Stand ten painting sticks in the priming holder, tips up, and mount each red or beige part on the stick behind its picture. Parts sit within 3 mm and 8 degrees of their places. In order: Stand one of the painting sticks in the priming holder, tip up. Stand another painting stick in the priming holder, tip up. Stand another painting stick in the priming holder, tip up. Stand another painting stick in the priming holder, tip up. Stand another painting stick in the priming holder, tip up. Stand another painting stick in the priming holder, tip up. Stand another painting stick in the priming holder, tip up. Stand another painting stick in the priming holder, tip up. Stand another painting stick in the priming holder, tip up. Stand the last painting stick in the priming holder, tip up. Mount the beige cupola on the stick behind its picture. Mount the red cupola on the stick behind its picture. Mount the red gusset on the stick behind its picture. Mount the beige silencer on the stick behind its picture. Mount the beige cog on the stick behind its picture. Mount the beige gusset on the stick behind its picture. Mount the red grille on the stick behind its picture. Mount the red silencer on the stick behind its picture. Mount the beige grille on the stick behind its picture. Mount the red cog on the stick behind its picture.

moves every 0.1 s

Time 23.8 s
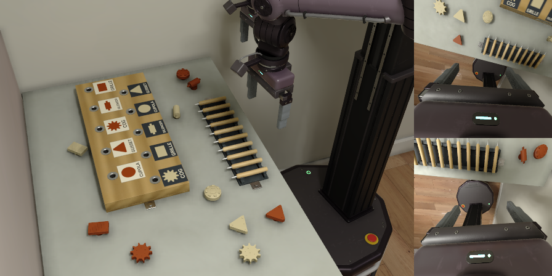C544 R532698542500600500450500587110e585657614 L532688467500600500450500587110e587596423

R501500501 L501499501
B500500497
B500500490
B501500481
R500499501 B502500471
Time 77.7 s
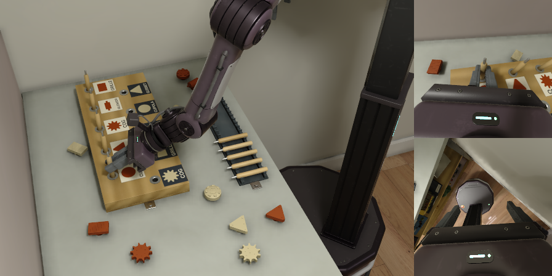C544 R555703608500600500547500588110e645662601 L437731461419557492489499599011e515618449

L501511500
L501508500
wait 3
L501500500500500500511
hold
hold
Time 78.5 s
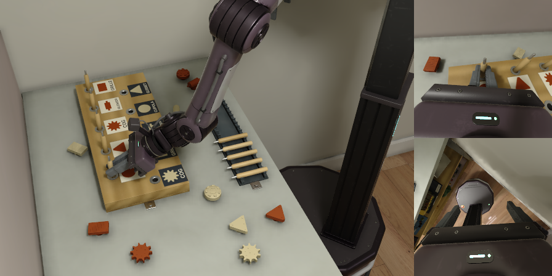C544 R555703608500600500547500588110e644662601 L437733461418557492489499599011e514621451

hold
hold
hold
L503498501
L510493502
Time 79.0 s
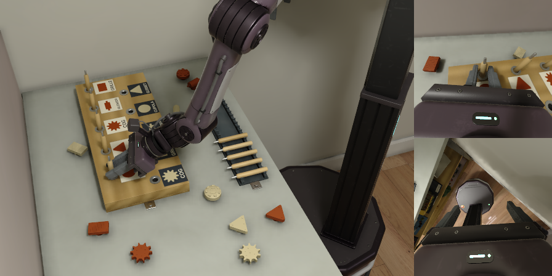C544 R555703608500600500547500588110e644662601 L437734461418557492489499599022e514621451

L517489503500500499500
L524492507500499494500
L528496511501498488500
L530498514502498484500
L530500515503498482500
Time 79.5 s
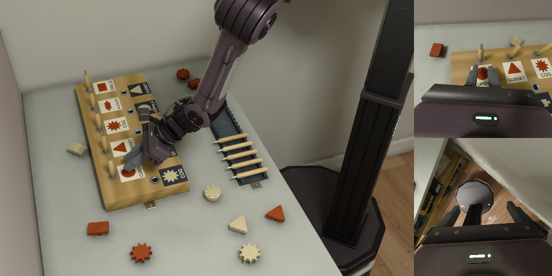C544 R555703608500600500547500588110e645662601 L449731465429570491487500599022e517611445

L530501515503497481500
L531500515502497481500
L532500515503497481500
L531500515504497481500
L531500514503497481500
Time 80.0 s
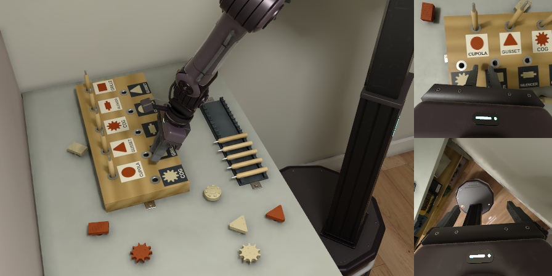C544 R555703608500600500547500588110e644662601 L466732474458590493481499598022e519604443

L531500515503498482500
L531501516504498482500
L531500516504497481500
L532500516504497481500
L531500516504497482500
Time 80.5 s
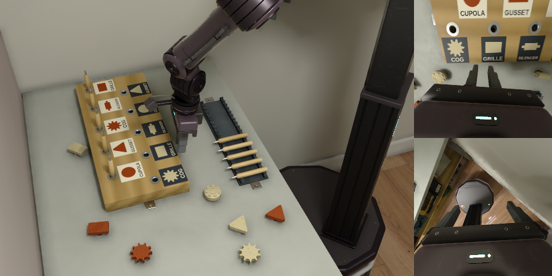C544 R555703608500600500547500588110e644662601 L483732482492600499477499597022e517605444

L531500516505497482500
L531499517505497481500e489505509
L531499516505498481500e489507510
L530499517505498482500
L532500516505497482500
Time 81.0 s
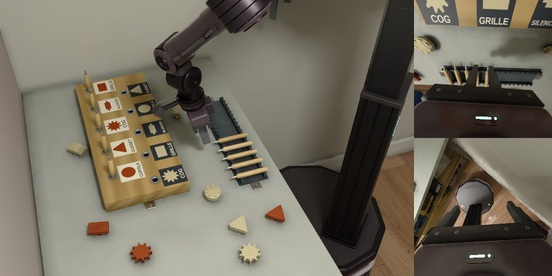C544 R555703608500600500547500588110e644662601 L499732491526596508472500596022e513609448

L530499516505497483500
L530500516505498483500
L527501515505498484500
L521502512504498489500
L516504509503499494500
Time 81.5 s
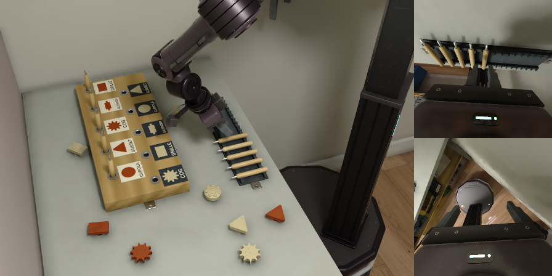C544 R555703608500600500547500588110e645662601 L513733499552583518467500594022e509615453

L510505505
L504505502500500499500
L502503500
hold
hold
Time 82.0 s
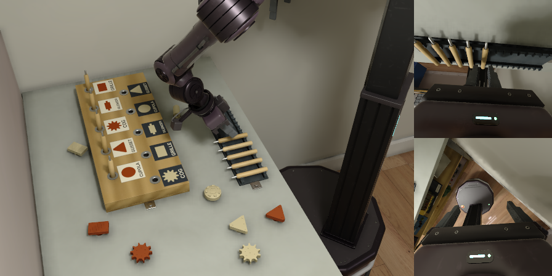C544 R555703608500600500547500588110e645662601 L516735500554582519467500594022e509618455

hold
hold
L501505501
L500511501500500501500
L500515501
L500517501
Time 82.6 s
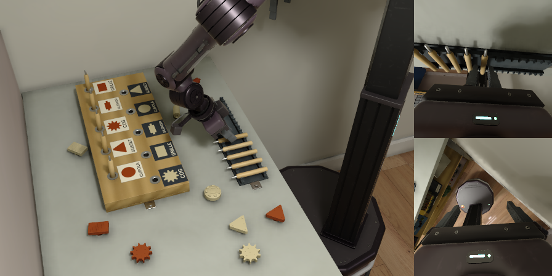C544 R555703608500600500547500588110e644662601 L515740500554582519467499594022e508620457

L501514501
L501508500
hold
L501500500
L501500500499500500478
hold
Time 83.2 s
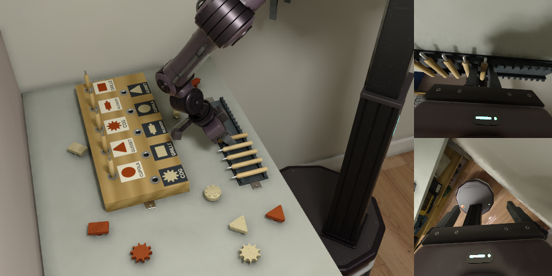C544 R555703608500600500547500588110e645662601 L515744500554582519467500594022e507623459

hold
hold
hold
hold
hold
hold
